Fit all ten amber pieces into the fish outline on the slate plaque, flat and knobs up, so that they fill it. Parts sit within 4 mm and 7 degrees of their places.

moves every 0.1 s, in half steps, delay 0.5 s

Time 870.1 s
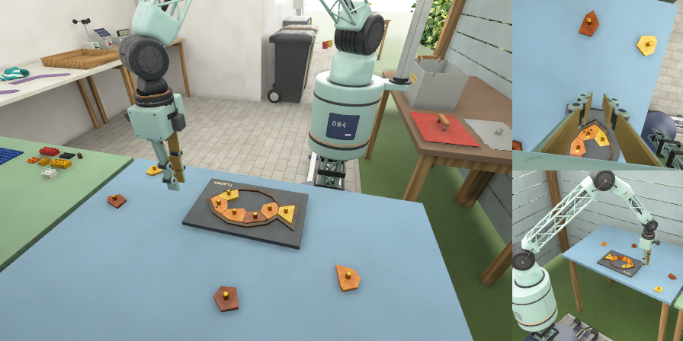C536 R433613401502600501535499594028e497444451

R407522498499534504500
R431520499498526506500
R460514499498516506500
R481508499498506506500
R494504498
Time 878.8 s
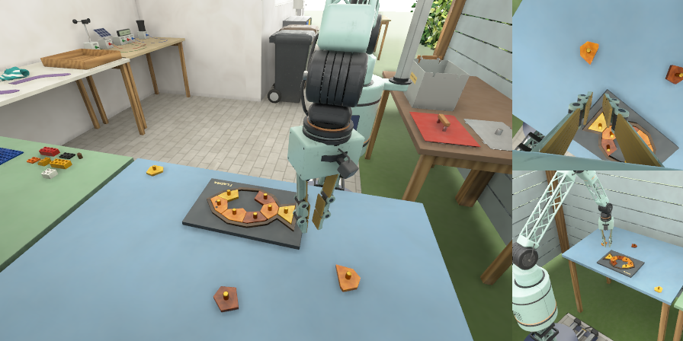C536 R538614354500600502403500477028e562432414

R510508485
hold
R499502502497500498500
hold
hold
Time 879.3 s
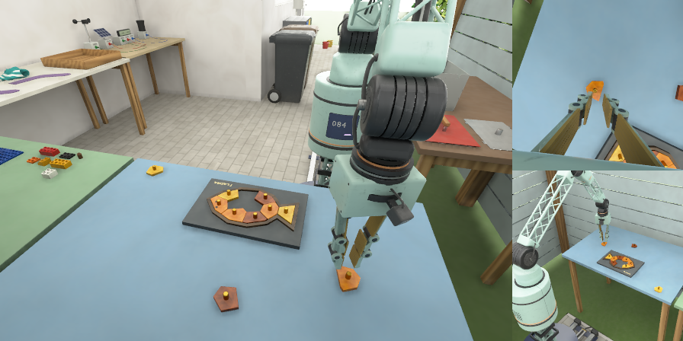C536 R553618334499600502400499495028e571441404

R500504500
R502512501
R502520501
R502524501
R502526501
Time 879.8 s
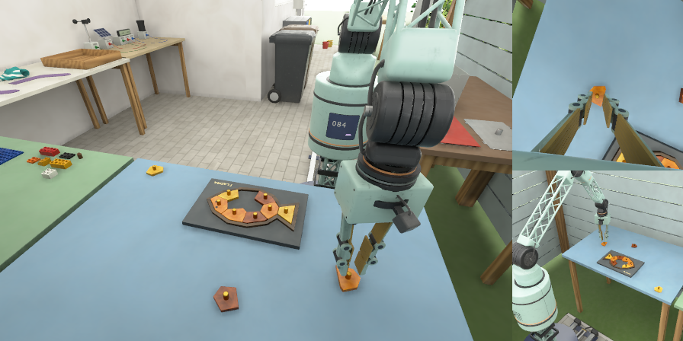C536 R553618333500600500400500495028e571441404

R502522501
R500514500
R500508500500500500480
hold
hold
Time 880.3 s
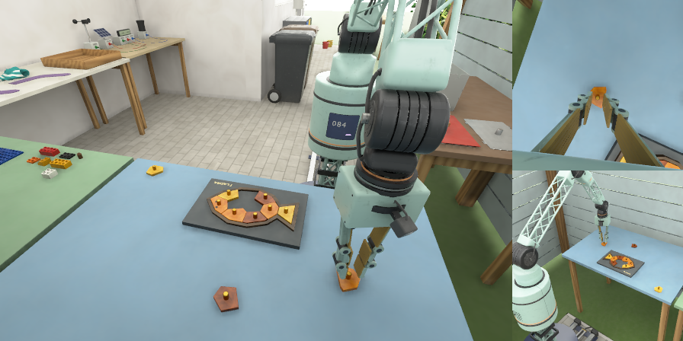C536 R554624334500600500400500495028e571444402

hold
R498498499
R497492501500502500500
R494482508500506500496
R481462524500516500500
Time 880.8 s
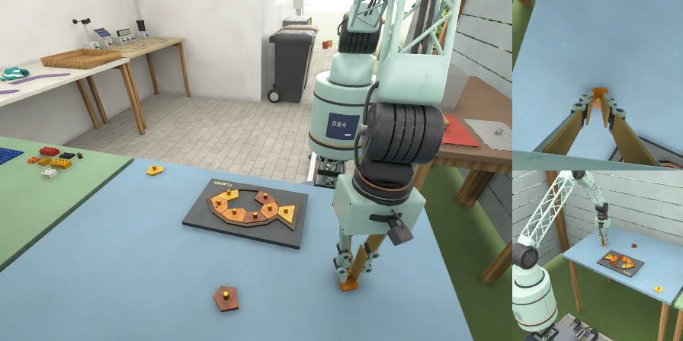C536 R554626334500600500400500495011e570446401

R465446541500528500500
R443446566500542500500
R429460583501556498500
R422478590503562499504
R421494591504562498500
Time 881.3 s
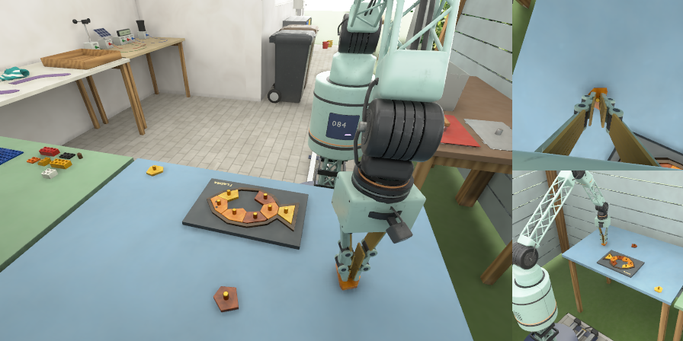C536 R553623335500600500400500499011e570442404

R420502593504564501500
R420500593504564501500
R420500593504564501500
R419502595504564501500
R420502593503564502500
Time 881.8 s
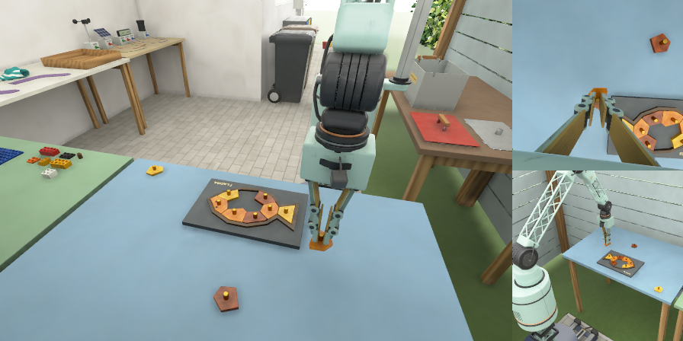C536 R535612355500600498411501545011e557429419

R421502591503562502500
R426510588503560502500
R432516579504554501500
R448518559504540501500
R467516538503526502500
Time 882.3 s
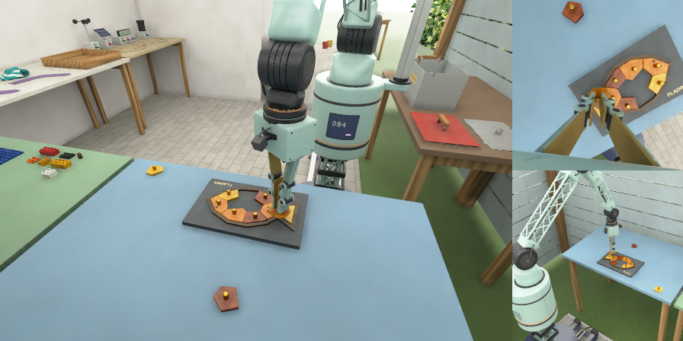C536 R511613383501600498459502591011e540424432

R486512517505512503500
R497506505
R500504500502500501500
hold
hold
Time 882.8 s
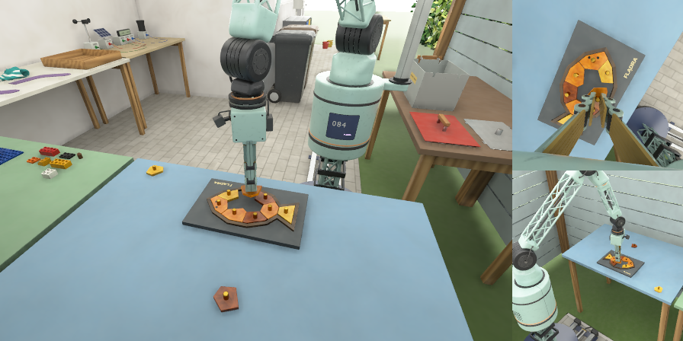C536 R495616402501600498502502600011e527425441

hold
R500504500
R500508500
R500512500
R500516500
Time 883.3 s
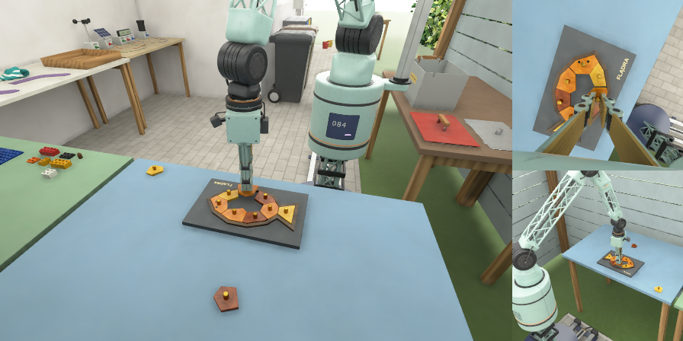C536 R495617402500600500503500600011e526425440

R500516500
R500514500
R502508501
R501506503
hold
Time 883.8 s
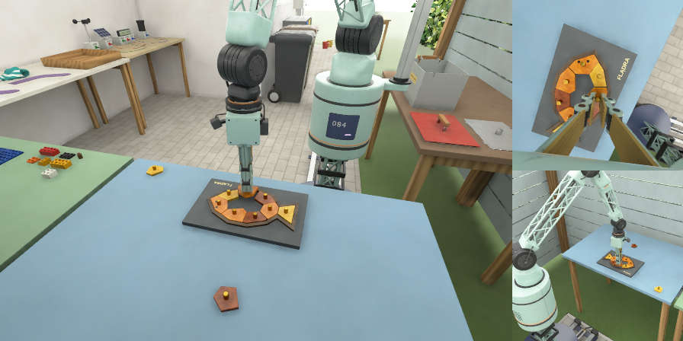C536 R495620402500600500503500600011e525427439

R499502502500500500517
hold
hold
hold
hold
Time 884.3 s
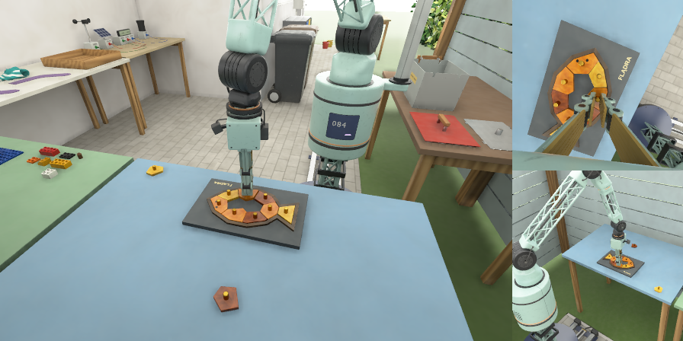C536 R495622403500600500503500600011e524429438

R500496500
R497488501
R487476505
R471466514500502500500
R442466526500504500500
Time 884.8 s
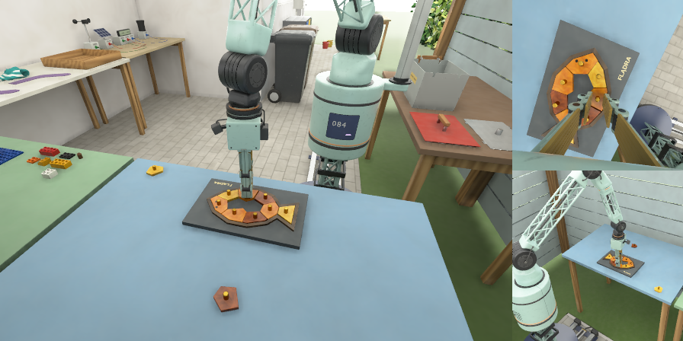C536 R495622403500600500503500600028e524429438

R416474538500504500500
R394486546500504500500
R388494552500504500500
R383500551502506501500
R383502551501506503500
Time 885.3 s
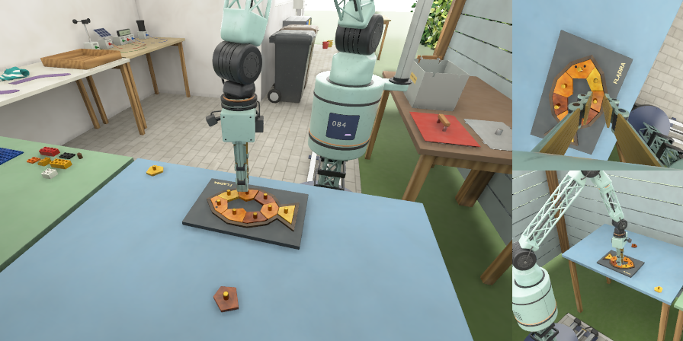C536 R486615407500600500505500600028e523425444

R386502551502506504500
R385502552
R385504552502504504500
R382508553499506504500
R383510551499506504500
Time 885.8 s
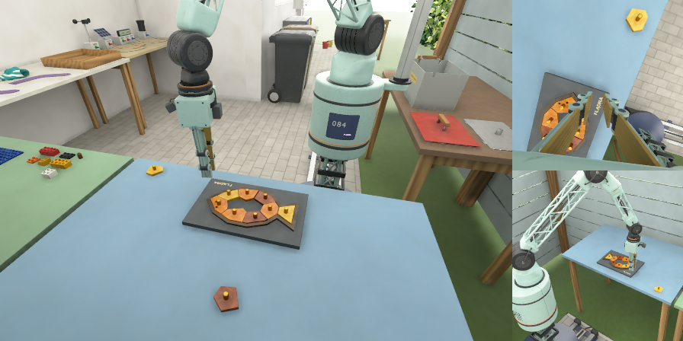C536 R458613419502600499509501600028e506429458

R390516548502506504500
R408520539
R431520530501502506500
R459514518
R483508508
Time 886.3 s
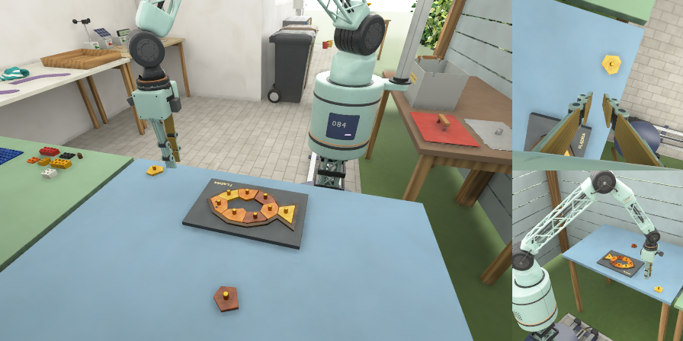C536 R426614434502600499514501599028e489438470

hold
R500500500
hold
hold
R501506498
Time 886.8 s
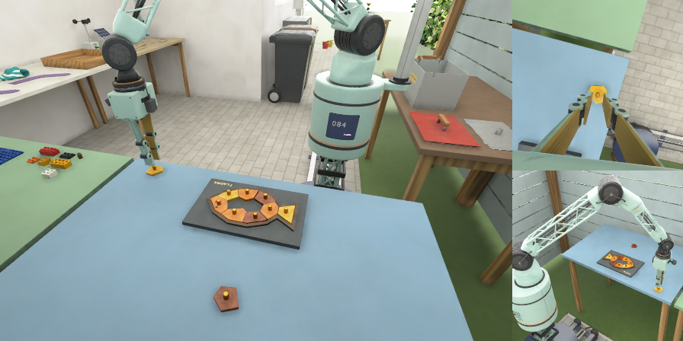C536 R410618441502600500516500599028e480446475

R501514498
R501522498
R501524498
R501524498
R500522500
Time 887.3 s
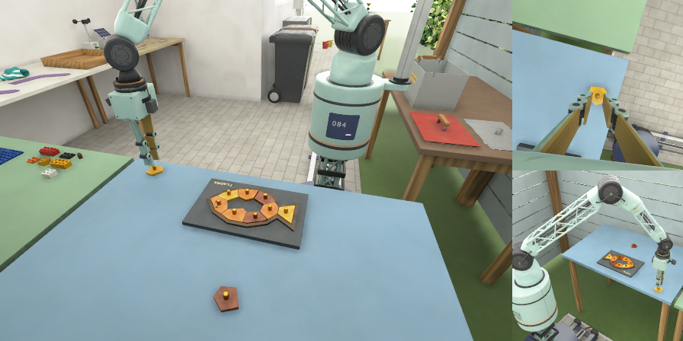C536 R410619441500600500516500599028e480446475

R500514500
R500506500500502500479
R500502500
hold
hold
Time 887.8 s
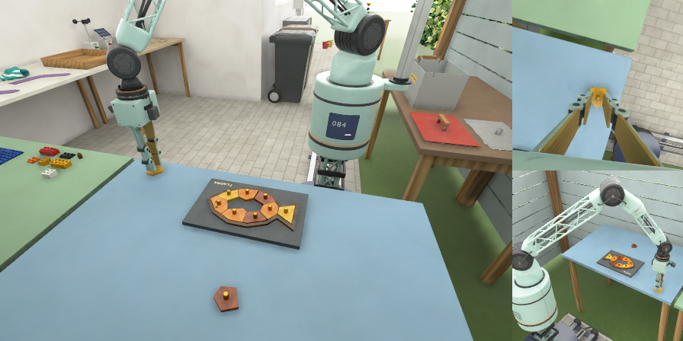C536 R410625441500600500516500599028e478450473

hold
hold
hold
R503492499500498500500
R508482496500494500504
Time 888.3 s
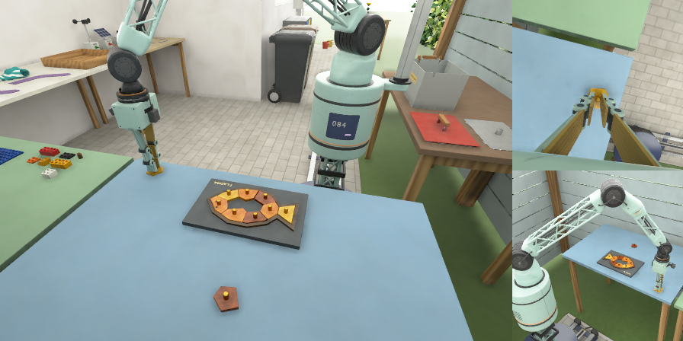C536 R410626441500600500517500599011e478450473

R525462485500486500500
R548446472500476500500
R574446458500462500500
R592460446501450498500
R602480439502444497500
R605492438502442497500
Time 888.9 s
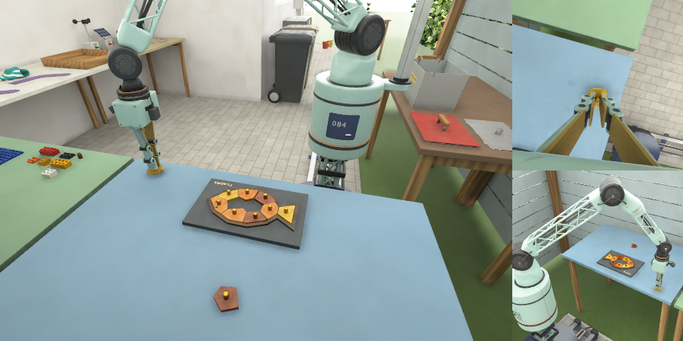C536 R412622439500600500511500599011e481446473

R606500439501442496500
R605502441501444496500
R605500438501444496500
R606500439499442494500
R606502439498442496500
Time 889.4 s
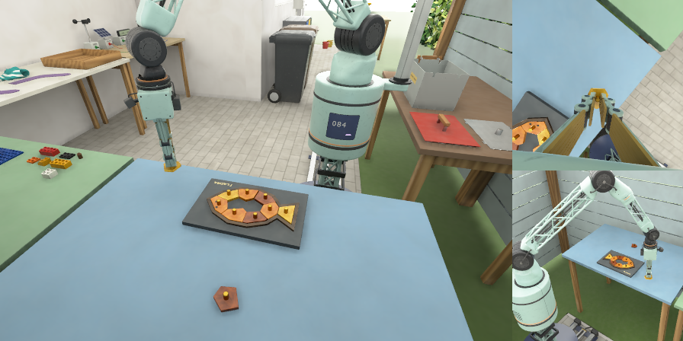C536 R437613425498600500465499594011e497433463

R605502438498442496500
R606502437499442497500
R605504441501444496500
R600510442501446496500
R589514447499450497500
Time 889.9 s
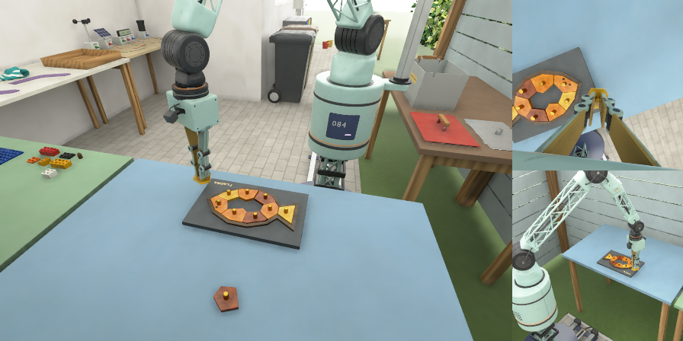C536 R469613407499600500418499558011e513428450

R567518461498464496500
R543516476498478496500
R518512488498488496500
R505508496
hold
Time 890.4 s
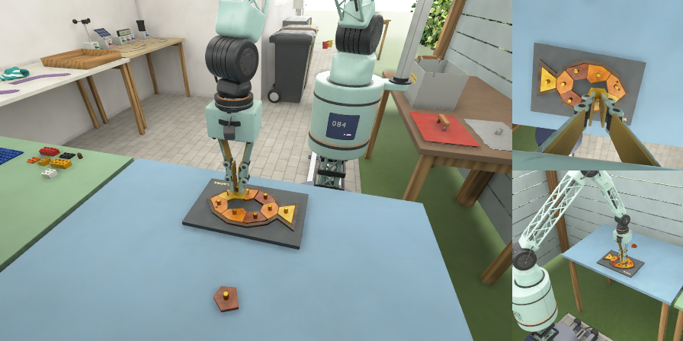C536 R495615392498600501401498511011e529426437

hold
hold
R500502500
R500506500
R500510500
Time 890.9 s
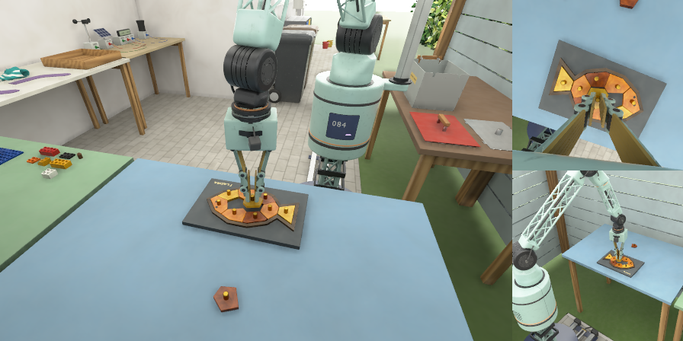C536 R499617389500600500400500504011e531428434

R500510500
R500510500
R502510501
R502512501
R500512500
R500510500
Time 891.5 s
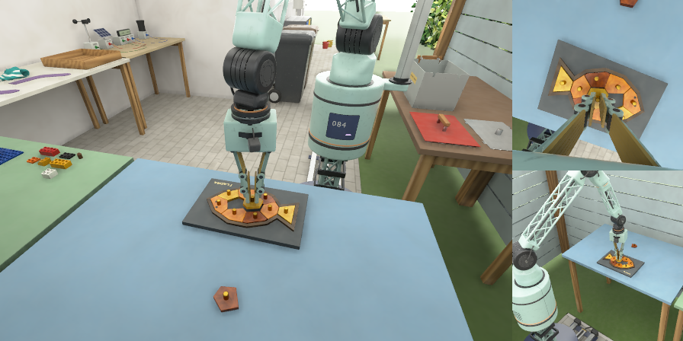C536 R499619389500600500400500504011e531429433

R502508501
hold
hold
hold
R500500500500500500517
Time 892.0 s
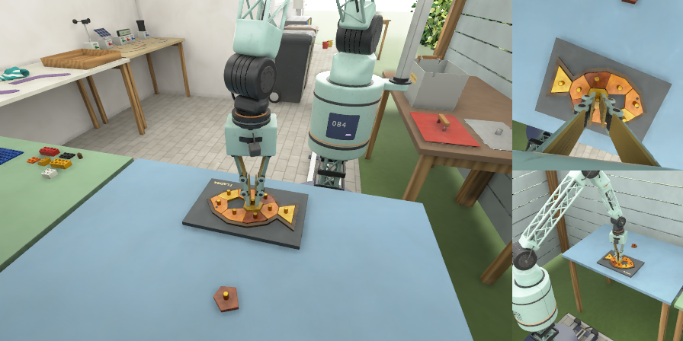C536 R499622390500600500400500504011e530431431

hold
hold
hold
hold
hold
R499498497
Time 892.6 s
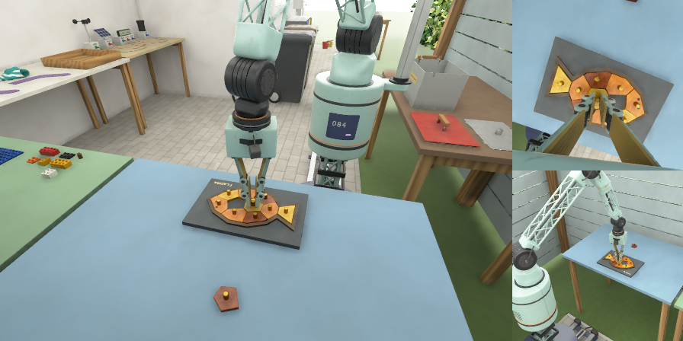C536 R499622390500600500400500504013e530431431

R501494496
R497484483
R491470463500498500500
R486464435500494500500
R482468406500492500500
R479480389500490500500
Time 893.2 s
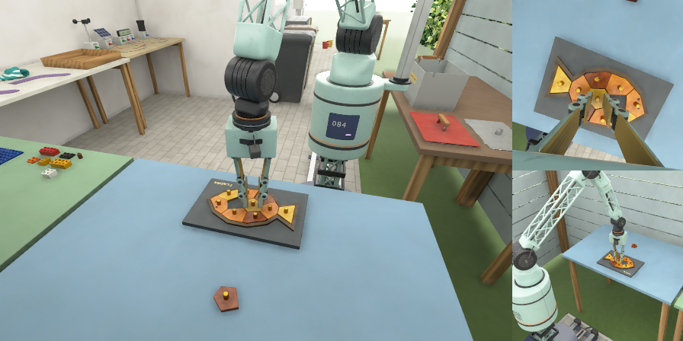C536 R499622389500600500400500504028e530431431

R477492381500490500500
R477498378497490501500
R475504377497490501500
R475508379496492502500
R475516379496492502500
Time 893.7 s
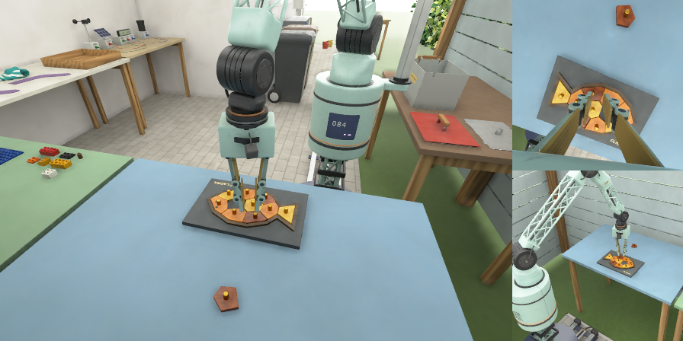C536 R496614372500600500400500499028e533434427

R478520391494490501500
R481522410494492501500
R488518439493496503500
R494512467
R496506488
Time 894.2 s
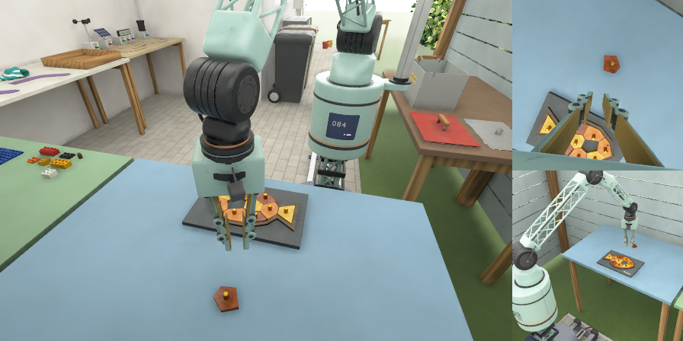C536 R490614340501600502400501490028e533453411

R497502498
hold
hold
hold
hold
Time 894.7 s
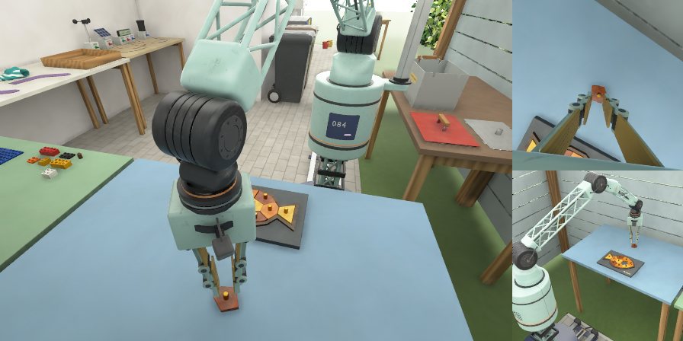C536 R486618322501600502401501485028e532464404

hold
hold
R501500503
hold
R500500500
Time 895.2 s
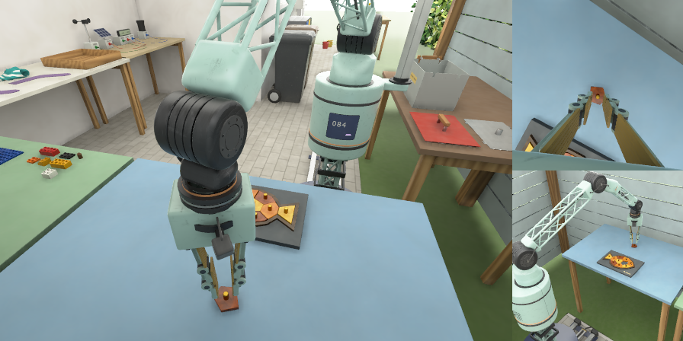C536 R486618322500600500401500486028e532464405

hold
hold
R500504500
R499512502
R499520502
R499524502
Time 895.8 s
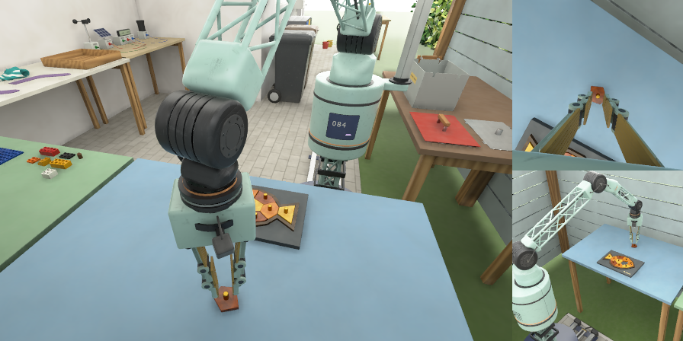C536 R486618322500600500401500486028e532463405

R499524502
R500522500
R500514500
R500508500500498500479
hold
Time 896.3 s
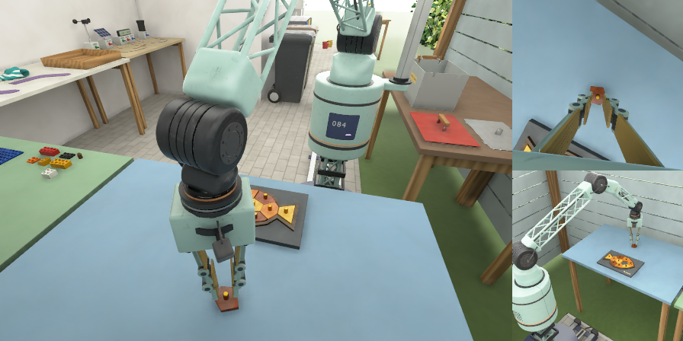C536 R486622322500600500401500486028e531466404

hold
R502500501
hold
hold
hold
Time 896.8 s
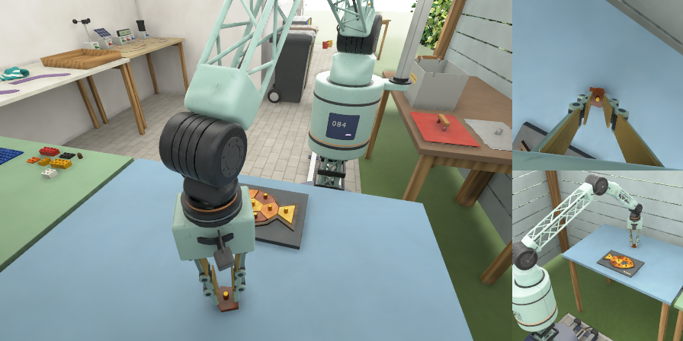C536 R486626322500600500401500485028e531468403

R499494502500502500500
R500484507500506500504
R501464527500518500500
R501448549500534500500
R501446580500554500500
R502456603501570498500
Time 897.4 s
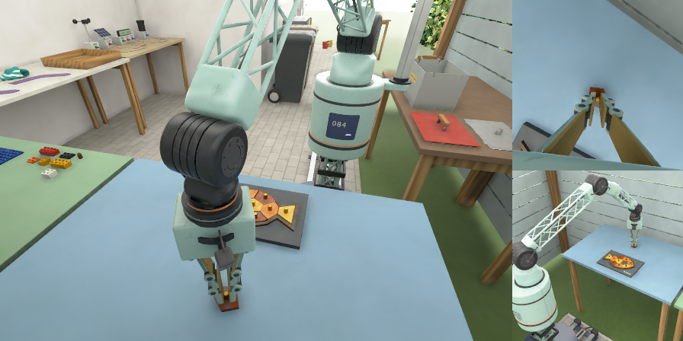C536 R486625323500600500401500485010e531467403

R503474616502578497500
R502490618505582496500
R501502619506582495500
R503502620505582496500
R503502620504580498500
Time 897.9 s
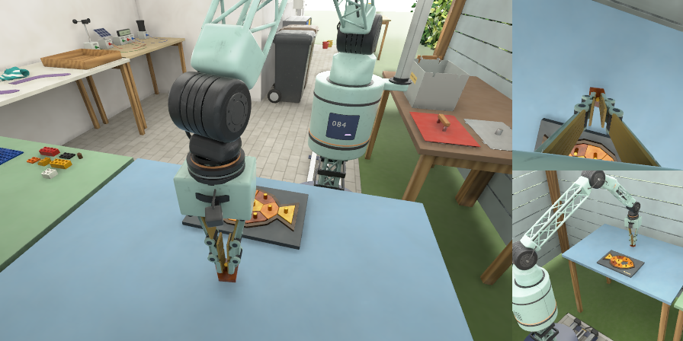C536 R486613343499600497406500533011e532448415

R502502618506580499500
R501508605507572497500
R502514586505558496500
R501518556504538498500
R501516527506520499500
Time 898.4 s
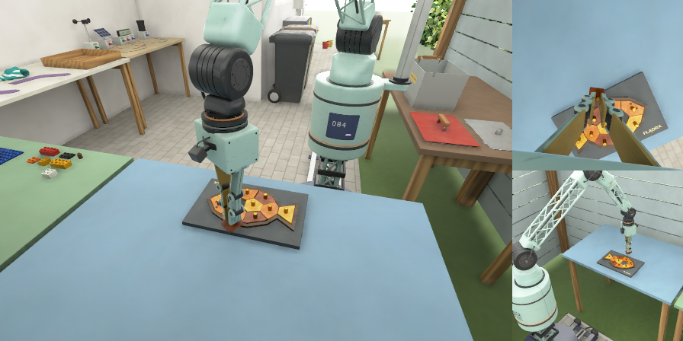C536 R487613372499600497449502586011e529433431

R500512507504508501500
R499508502
hold
hold
hold
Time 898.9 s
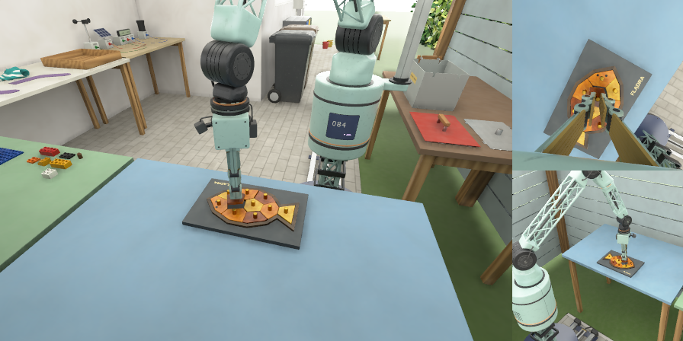C536 R487616392500600499494501600011e525429438

hold
R500504500
R500508500
R500510500
R500510500
R500512500
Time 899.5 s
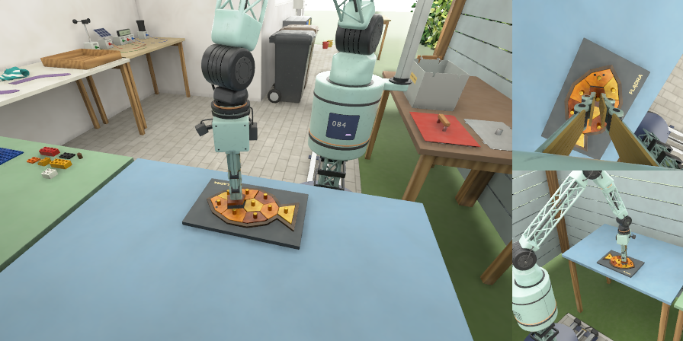C536 R487617392500600500495500600011e525430437

R500512500
R500512500
R500510500
R500508500
R500506500
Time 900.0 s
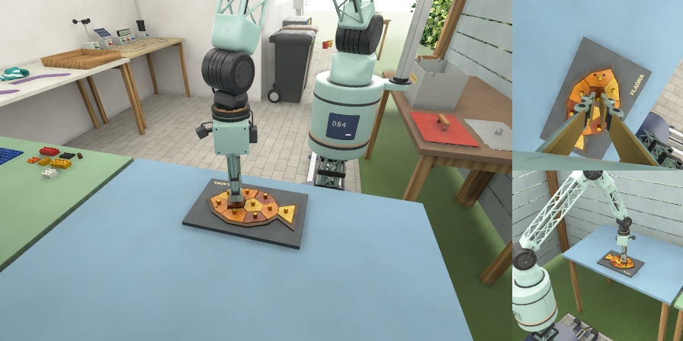C536 R487620392500600500495500600011e524431436

hold
hold
R500502500500500500517
hold
hold
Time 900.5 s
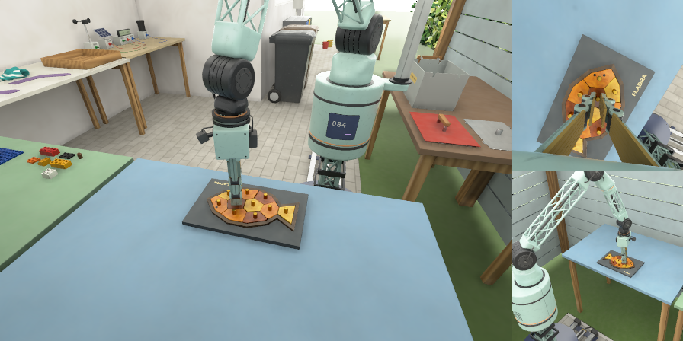C536 R487622392500600500495500600011e523433435

hold
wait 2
R500498500
R500494500
R500482500
R500462500
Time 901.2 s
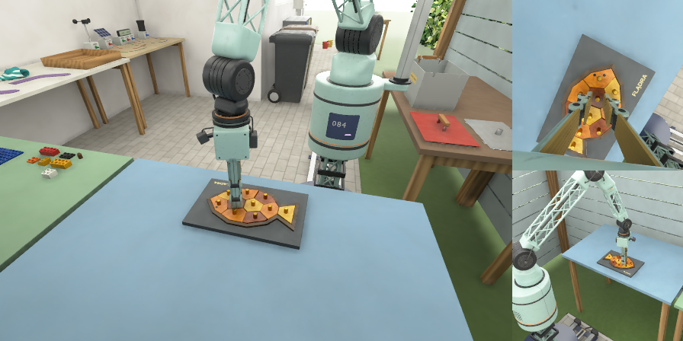C536 R487622392500600500495500600028e523433435

R500440500500500500540
R504424501501500498540
R509416497501500498540
R522412493501500498540
R532416493501500498540
R536428490501500498540
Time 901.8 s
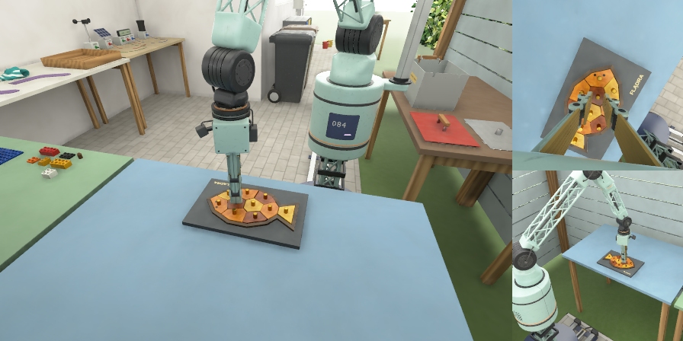C536 R487614392499600500495500600028e526428438

R530448491501500498540
R519470494501500498540
R509488497501500498540
R503496499501500498540
R500500500501500498540
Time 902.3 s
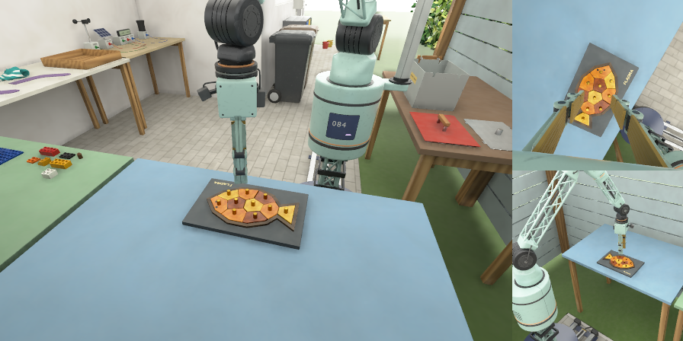C536 R494590390499600499495501600091e538413448

R500500500500500500535
hold
hold
hold
hold
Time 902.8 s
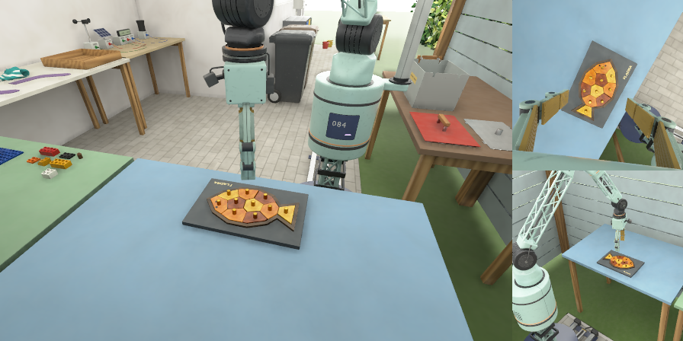C536 R496587390500600500495500600156e541411449

hold
hold
hold
hold
hold
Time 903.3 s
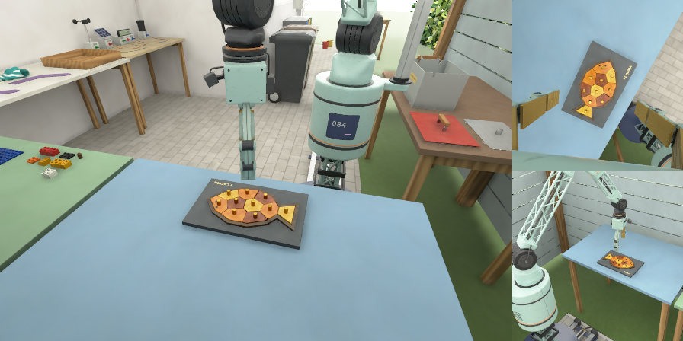C536 R496587390500600500495500600176e541411449

hold
hold
hold
hold
hold
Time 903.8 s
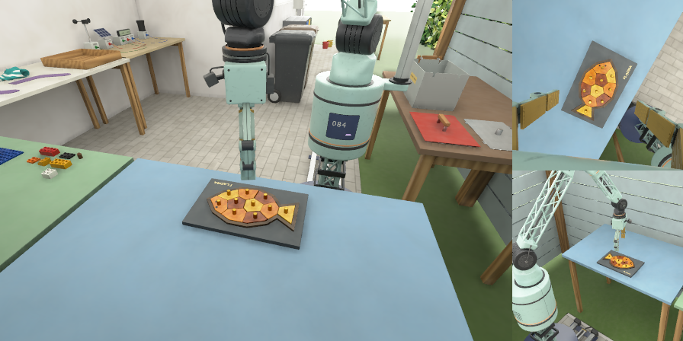C536 R496587390500600500495500600176e541411449

done
